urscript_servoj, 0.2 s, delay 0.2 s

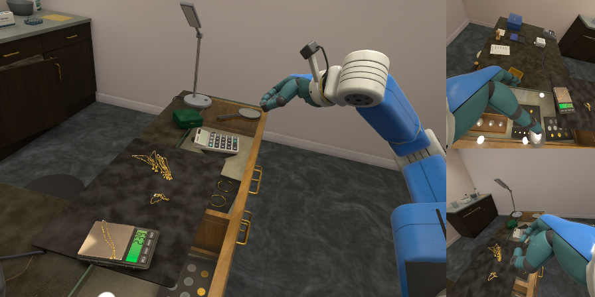R joints -29 85 70 132 60 -104 125, 400 -506 355, 75 -1 -66, -4 -100 -4, 7, tips 17 30 107, 18 61 108, 6 44 74. L joints 68 45 -32 110 71 -88 112, 559 -1 277, -4 -76 -64, -86 -30 42, 96, tips 15 12 123, 21 -106 124, 4 -106 125. Torso joints 606. Camera 393 106 611, 10 -84 -53, -97 -20 13
servoj([-0.5018, 1.4876, 1.2161, 2.2979, 1.0528, -1.8065, 2.1729]) # right
rq_move(236) # right
set_thumb([0.017, 0.030, 0.107]) # right
set_index([0.018, 0.061, 0.108]) # right
set_middle([0.006, 0.044, 0.074]) # right
servoj([1.1951, 0.7871, -0.5585, 1.9274, 1.2409, -1.5426, 1.9522]) # left
rq_move(0) # left
set_thumb([0.015, 0.012, 0.123]) # left
set_index([0.021, -0.106, 0.124]) # left
set_middle([0.004, -0.106, 0.125]) # left
set_torso([0.606])

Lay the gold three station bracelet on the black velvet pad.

servoj([-0.4119, 1.4626, 1.0662, 2.2486, 1.0495, -1.7365, 2.0181]) # right
rq_move(244) # right
set_thumb([0.017, 0.033, 0.107]) # right
set_index([0.018, 0.061, 0.107]) # right
set_middle([0.006, 0.044, 0.075]) # right
servoj([1.1981, 0.7837, -0.5539, 1.9236, 1.2418, -1.5486, 1.9504]) # left
set_torso([0.604])
